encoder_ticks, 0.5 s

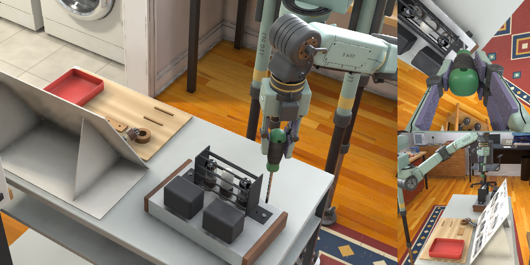R joints -54 111 68 76 72 115 118, 739 118 237, -1 0 -100, -53 85 0, 31. Torso joints 607. Base. Camera 1631 356 1037, -69 -32 -65, -45 89 4
1430,3316,2822,2912,2870,3361,3390,31,607,0,0,2048

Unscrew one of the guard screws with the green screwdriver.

1464,3310,2838,2856,2904,3361,3746,19,608,0,0,2048
